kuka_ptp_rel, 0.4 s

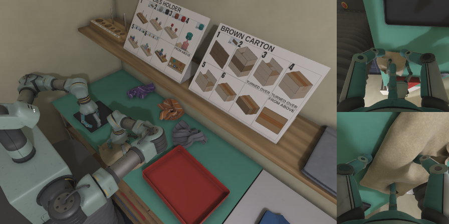R joints 93 3 -109 100 -115 83 62, 408 60 18, 0 0 -100, -98 -20 0, 100, tips 0 -59 147, 49 29 147, -50 29 147. L joints 69 65 -66 130 -118 100 67, 373 238 101, 2 -29 -96, 83 54 -15, 39, tips 0 27 146, 24 -14 147, -24 -14 147. Torso joints 294. Base. Camera 47 -579 1043, 53 46 -71, 70 -71 6

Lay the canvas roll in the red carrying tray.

R: PTP_REL {A1 0.02, A2 -0.11, A3 0.03, A4 -0.96, A5 0.36, A6 0.02, A7 -0.92}
R: GRIP(86.0)
R: SET_thumb({thumb_x 0.0, thumb_y 4.6, thumb_z 0.0})
R: SET_index({index_x -4.4, index_y -2.3, index_z 0.0})
R: SET_middle({middle_x 4.4, middle_y -3.2, middle_z -0.1})
